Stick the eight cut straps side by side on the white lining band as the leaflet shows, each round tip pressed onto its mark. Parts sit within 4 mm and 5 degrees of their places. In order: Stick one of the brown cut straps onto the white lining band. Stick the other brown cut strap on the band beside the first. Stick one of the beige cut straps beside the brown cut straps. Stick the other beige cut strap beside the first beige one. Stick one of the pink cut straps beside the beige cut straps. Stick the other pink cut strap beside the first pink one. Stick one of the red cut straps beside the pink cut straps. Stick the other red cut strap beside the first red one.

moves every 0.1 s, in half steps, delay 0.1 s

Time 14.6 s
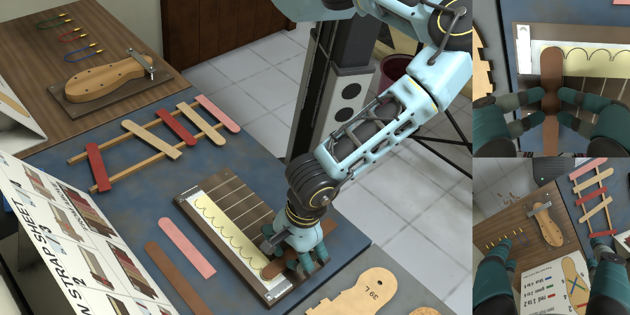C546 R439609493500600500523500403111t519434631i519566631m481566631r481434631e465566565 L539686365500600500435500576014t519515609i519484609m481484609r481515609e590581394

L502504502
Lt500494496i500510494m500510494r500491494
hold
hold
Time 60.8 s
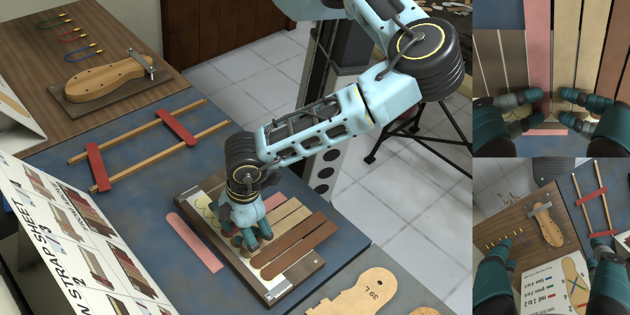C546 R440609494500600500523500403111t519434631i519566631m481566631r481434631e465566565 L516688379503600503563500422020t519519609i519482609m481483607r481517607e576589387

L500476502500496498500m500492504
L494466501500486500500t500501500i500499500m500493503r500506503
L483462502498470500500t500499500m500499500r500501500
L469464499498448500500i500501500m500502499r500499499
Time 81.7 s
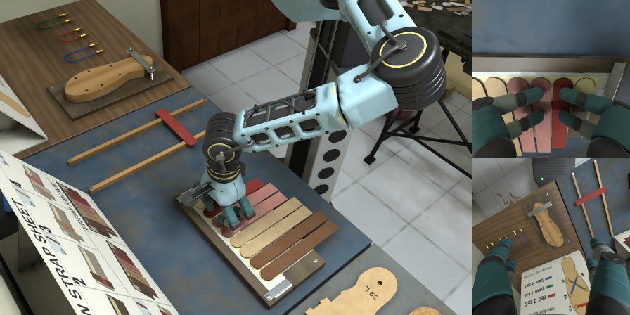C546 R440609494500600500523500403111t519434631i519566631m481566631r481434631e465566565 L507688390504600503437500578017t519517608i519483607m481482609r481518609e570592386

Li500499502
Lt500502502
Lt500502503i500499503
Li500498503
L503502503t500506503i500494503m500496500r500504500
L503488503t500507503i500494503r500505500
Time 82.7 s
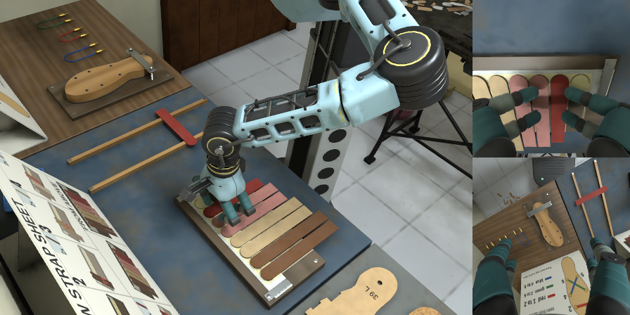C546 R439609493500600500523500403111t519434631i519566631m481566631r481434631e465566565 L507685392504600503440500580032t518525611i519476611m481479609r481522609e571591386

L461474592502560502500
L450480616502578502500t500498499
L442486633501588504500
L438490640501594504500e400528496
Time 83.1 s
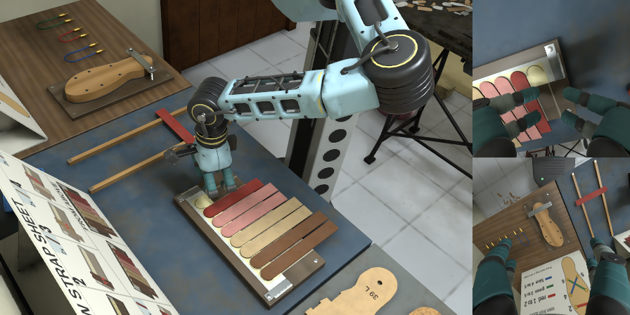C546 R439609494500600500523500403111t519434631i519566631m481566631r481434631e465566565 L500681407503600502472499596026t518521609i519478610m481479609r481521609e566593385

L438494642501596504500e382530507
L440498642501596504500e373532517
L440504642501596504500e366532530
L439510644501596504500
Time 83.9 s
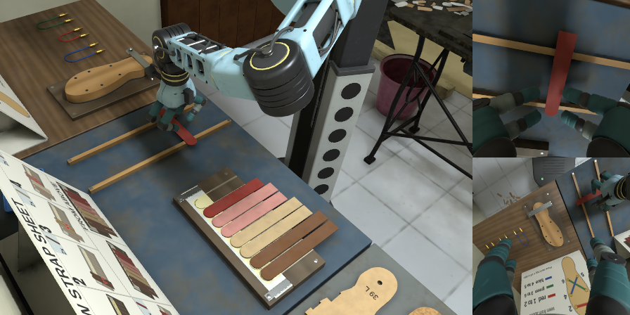C546 R439609494500600500523500403111t519434631i519566631m481566631r481434631e465566565 L479683451501600499570500572026t518521609i519479610m481479609r481521609e526604394

L490520526502518502500
L497512512
hold
hold
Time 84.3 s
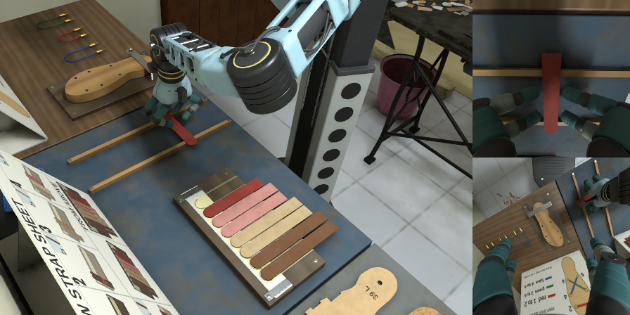C546 R439609494500600500523500403111t519434631i519566631m481566631r481434631e465566565 L477686456500600500578500563026t518521609i519479610m481479609r481521609e520607398

L502498502500500500500
hold
L502500500
L502510500
L502522498500498500500
L502526498
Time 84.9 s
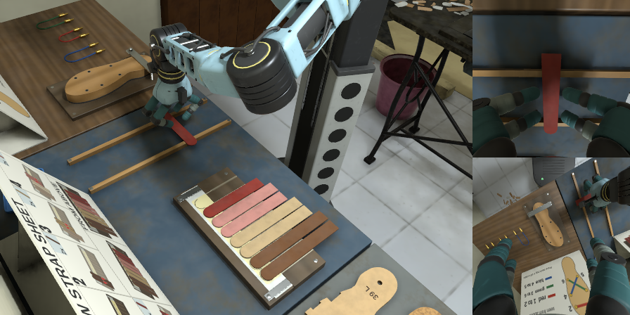C546 R439609494500600500523500403111t519434631i519566631m481566631r481434631e465566565 L477687456500600500578500563026t518521609i519479610m481479609r481521609e520607398

L502522500
L502514500
hold
hold
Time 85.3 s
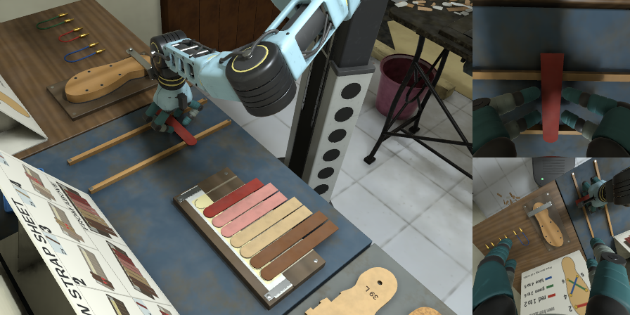C546 R439609494500600500523500403111t519434631i519566631m481566631r481434631e465566565 L477691456500600500577500563026t518521609i519479610m481479609r481521609e519609399

hold
Lt500495500i500506499m500505500r500495500
hold
Lt500495500m500505500r500495500
Lt500501500i500500499m500500501
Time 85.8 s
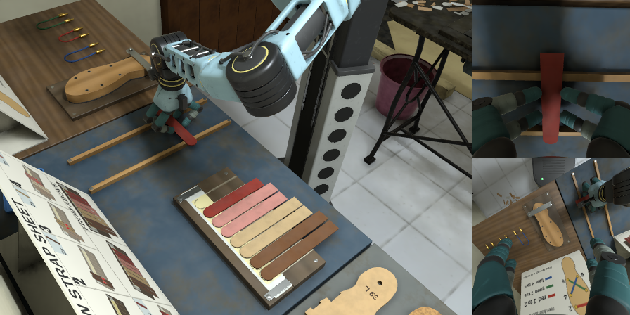C546 R439609494500600500523500403111t519434631i519566631m481566631r481434631e465566565 L477691456500600500577500563020t518518609i519482609m481481609r481518609e520609399

Lt500498499i500503498m500503498r500497498
Lt500498498i500504497m500504497r500497497
L502500502i500504498r500496497
L502492500t500498499i500503499
L505484497500504500500t500498500i500504499m500503499e501486494
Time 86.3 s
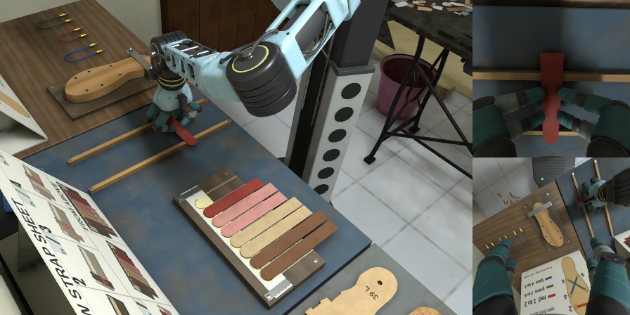C546 R439609494500600500523500403111t519434631i519566631m481566631r481434631e465566565 L477691456500600500577500563015t518516608i519484608m481484608r481516608e520609399

L514470485500516500500t500497499i500505498m500504498r500496498
L523460470500530500500m500505498r500495498
L538456447500548500500i500506496m500505497r500494497
L550460431500564500500t500496498m500506497
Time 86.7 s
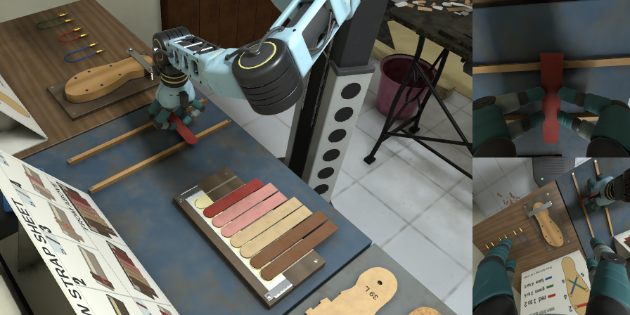C546 R439609494500600500523500403111t519434631i519566631m481566631r481434631e465566565 L479686453500600500584500555015t518516608i519485608m481484608r481516608e522606396

L557468416498576500500t500496497i500507496m500507496r500493496
L561476411498582500500t500495497i500508495
L561482409498584500500m500508495r500492495
L564490408498586498500
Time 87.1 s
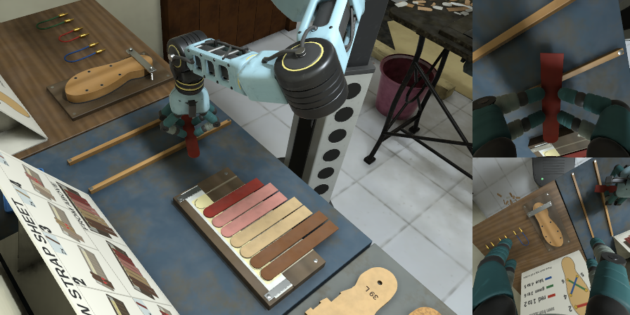C546 R439609494500600500523500403111t519434631i519566631m481566631r481434631e465566565 L488680439499600500599501514014t518516608i519485608m481484608r481516608e537600388

L566494406498588498500
L567500402498590498500
L570508399498592500500
L570516399498592500500
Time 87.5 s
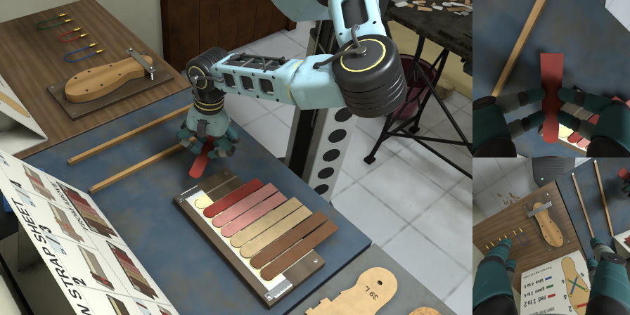C546 R439609494500600500523500403111t519434631i519566631m481566631r481434631e465566565 L499680423500600501593501464014t518516608i519485608m481484608r481515608e556595385

L560524413498582500500
L548528433496564499500
L529526459498540500500
L517520479498522500500
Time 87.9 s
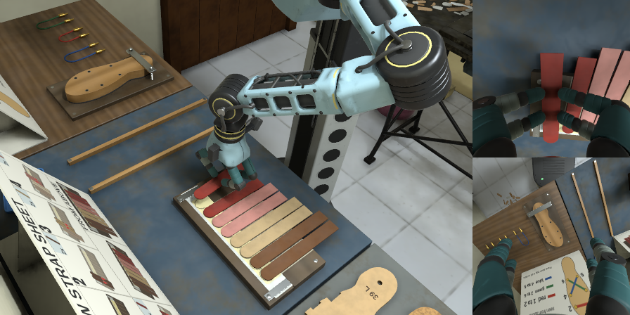C546 R440609494500600500523500403111t519434631i519566631m481566631r481434631e465566565 L509684409499600500568501427014t519516608i519485608m481484608r481516608e572592386

L508512493
hold
hold
hold
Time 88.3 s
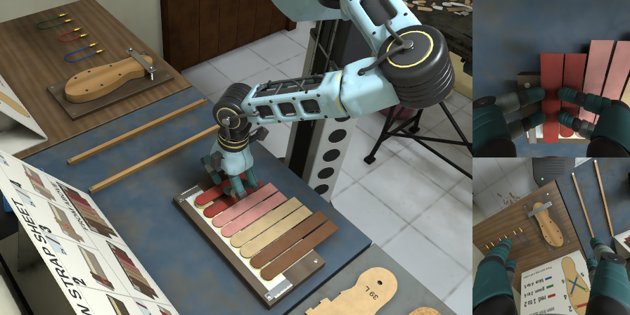C546 R439609494500600500523500403111t519434631i519566631m481566631r481434631e465566565 L510686407500600500563500423015t519516608i519485608m481484608r481516608e573591387

L502506502
L500512502
L500512502
Li500509494
hold
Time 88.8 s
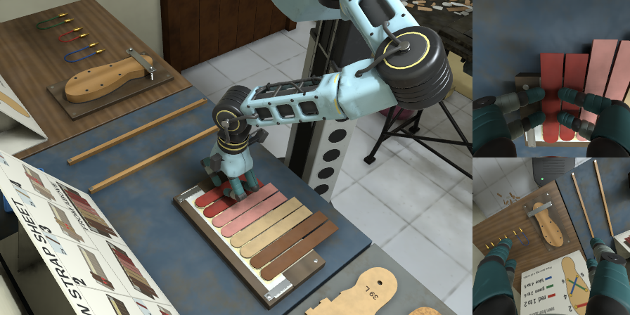C546 R439609494500600500523500403111t519434631i519566631m481566631r481434631e465566565 L510688407500600500563500423015t519516608i519485608m481484608r481516608e572592386

hold
Lt500496497i500507495m500506496r500494496
Lt500499499i500502499m500502499r500498499
L500498502t500501500i500499500m500499500r500501500
L489492493500500498500
L476484478503500497500t500501500r500501500
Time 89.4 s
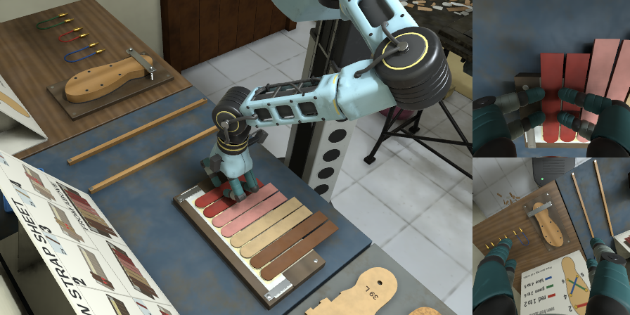C546 R439609494500600500523500403111t519434631i519566631m481566631r481434631e465566565 L510688407500600500563500423015t519516608i519484608m481484608r481516608e571592386

L462484451503500495500t500501500i500498500m500499500r500501500
L456490431506500493500t500501501m500499501r500501501
L464498441i500499501m500499501r500501501
L481504467m500499501
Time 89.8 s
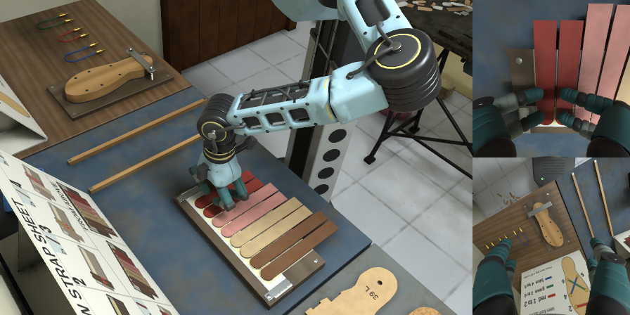C546 R439609494500600500523500403111t519434631i519566631m481566631r481434631e465566565 L504686398503600503563500423018t519517609i519483608m481483608r481517608e568593386

L494512490
L500518500m500499500r500501500
L502516502
hold
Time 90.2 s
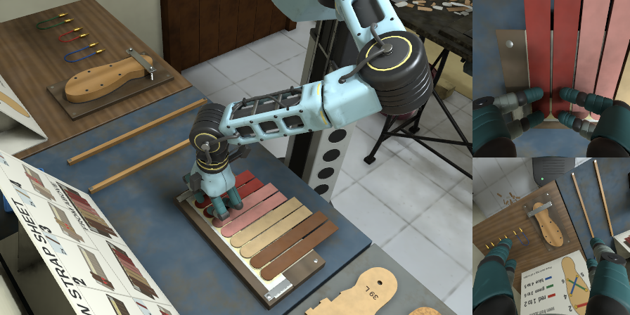C546 R440609494500600500523500403111t519434631i519566631m481566631r481434631e465566565 L502688395503600503563500423019t519518609i519482609m481483608r481517608e565593385

Li500499500
Lt500501500m500498502r500501502
hold
Lm500498503r500501503
L504500501t500512504i500488504m500487506r500513506
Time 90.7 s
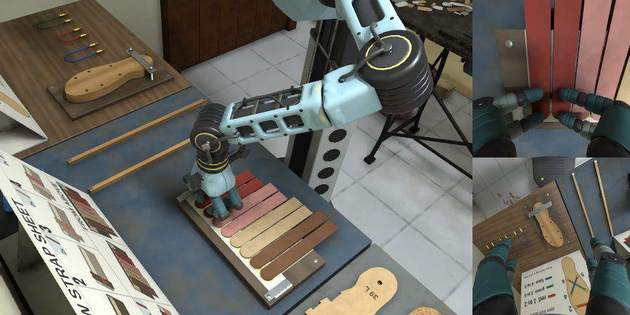C546 R440609494500600500523500403111t519434631i519566631m481566631r481434631e465566565 L502688395503600503563500423018t519518608i519483609m481483607r481517607e565593385

L504486501t500523511i500476511m500475513r500525513
L503466503t500526511i500473511m500471513r500529513
L505446503t500522508i500478509m500469511r500530511
L509418506t500511504i500494503m500486505r500519506
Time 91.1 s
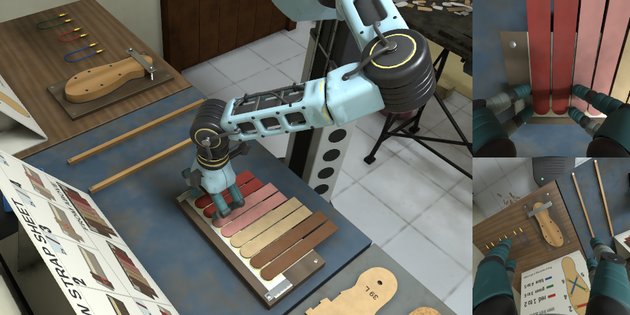C546 R439610494500600500523500403111t519434631i519566631m481566631r481434631e465566565 L502685395503600503563500423058t519538619i519463619m481462619r481537619e566593385

L516384512500500500500t500501500i500501500m500501500r500502501e555488510
Re499506496 L526370520498500502500t500496499m500507498r500494498e568492517
L539374527495500503500r500492497
L543404528495500503500r500494498
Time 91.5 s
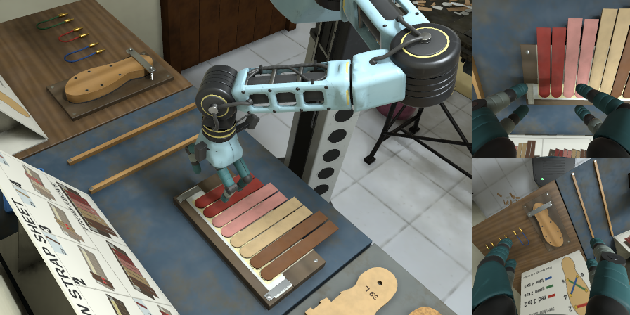C546 R439609494500600500523500403111t519434631i519566631m481566631r481434631e465566565 L505666397502600502563500423063t519540621i519461620m481459621r481543622e575591387

L541444528497500503500m500502499
L530476521
hold
hold
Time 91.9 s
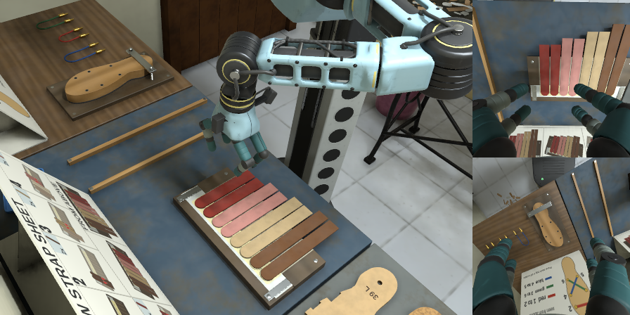C546 R439609494500600500523500403111t519434631i519566631m481566631r481434631e465566565 L511657401500600500563500423060t519538620i519461620m481462620r481539620e586590391

hold
hold
hold
hold
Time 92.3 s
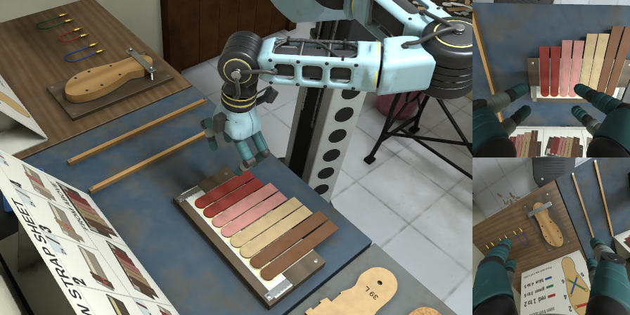C546 R439609494500600500523500403111t519434631i519566631m481566631r481434631e465566565 L511657401500600500563500423060t519538620i519461620m481462620r481539620e586590391

hold
L502498502
hold
hold
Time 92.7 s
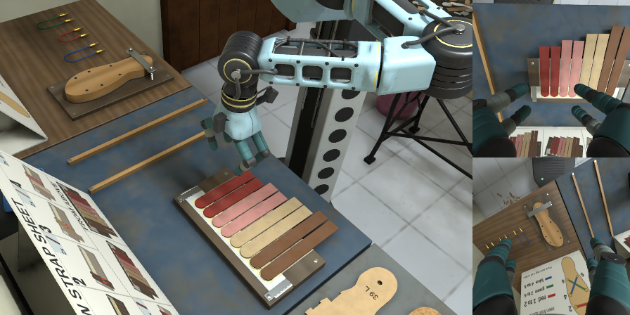C546 R439609494500600500523500403111t519434631i519566631m481566631r481434631e465566565 L511657401500600500563500423060t519538620i519461620m481462620r481539620e586590391

done
